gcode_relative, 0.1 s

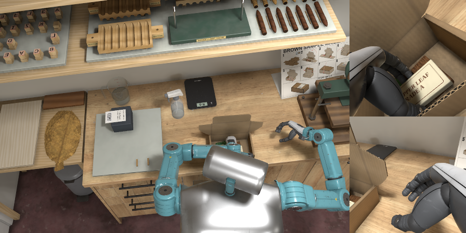R 435 -303 140, -7 64 -77, 99 11 0, 40, tips 15 20 124, 21 74 126, 4 75 125. L 418 -66 35, 0 0 -100, -100 -3 0, 55, tips 15 -7 124, 21 -77 126, 4 -77 125. Base. Camera -391 107 1676, 53 6 -84, -1 -100 -8

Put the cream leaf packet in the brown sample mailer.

T1 G91 G1 X20.6 Y5.9 Z2.6 A3.6 B0.4 C-1.0 S40.0
T2 G91 G1 X-0.1 Y0.1 Z12.0 A0.0 B0.0 C0.0 S63.4
T2 M100 (thumb) 0.0 1.2 0.0
T2 M100 (index) 0.0 -6.6 0.0
T2 M100 (middle) 0.0 -5.2 0.1
